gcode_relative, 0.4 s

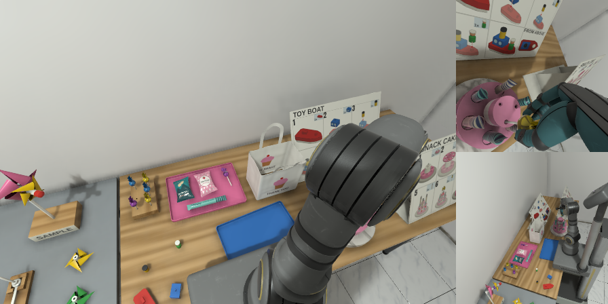R 204 -372 240, -23 17 -96, 37 -90 -24, 18, tips 13 22 104, 18 53 106, 4 52 105. Base. Camera 13 132 772, 63 -22 -75, -33 -94 0

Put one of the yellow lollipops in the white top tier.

G91 G1 X0.2 Y-0.3 Z-13.3 A0.0 B0.0 C0.0 S3.0
